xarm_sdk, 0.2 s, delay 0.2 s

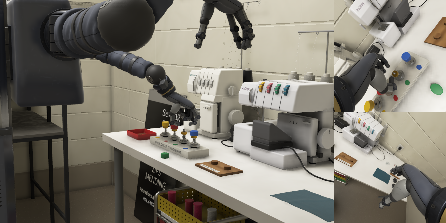R 380 -362 1138, 0 0 -100, 100 0 0, 96, tips 15 -12 123, 21 106 124, 4 106 125, -13 107 122, -28 104 102. L 568 182 833, 0 0 -100, -95 31 0, 18, tips 17 -24 106, 17 -70 108, 7 -44 74, -10 -41 65, -21 -39 60. Base. Camera -169 -1252 1134, 42 90 -15, 91 -42 1
right.set_servo_cartesian([380.1, -362.4, 1138.0, -179.9, 0.0, 89.9])
right.set_gripper_position(850)
right.move_thumb(14.9, -12.0, 123.1)
right.move_index(21.1, 105.7, 124.2)
right.move_middle(3.9, 106.3, 125.3)
right.move_ring(-12.5, 106.7, 121.6)
right.move_little(-28.1, 104.4, 102.2)
left.set_servo_cartesian([567.7, 182.3, 832.9, -179.8, 0.0, -108.1])
left.set_gripper_position(160)
left.move_thumb(16.6, -23.7, 106.5)
left.move_index(16.9, -69.9, 107.9)
left.move_middle(6.6, -43.7, 73.6)
left.move_ring(-9.9, -40.9, 65.0)
left.move_little(-21.2, -39.4, 59.5)
base.move(0.0, 0.0, 0.0)

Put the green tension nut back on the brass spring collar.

right.set_servo_cartesian([380.2, -362.4, 1138.0, -180.0, 0.0, 89.9])
left.set_servo_cartesian([567.6, 182.3, 852.0, -180.0, 0.0, -108.1])
left.set_gripper_position(157)
left.move_thumb(16.5, -23.6, 106.4)
left.move_index(16.8, -69.9, 107.8)
left.move_middle(6.6, -43.9, 73.0)
left.move_ring(-9.9, -39.9, 65.6)
left.move_little(-21.5, -39.6, 58.9)
base.move(0.1, 0.0, 0.0)
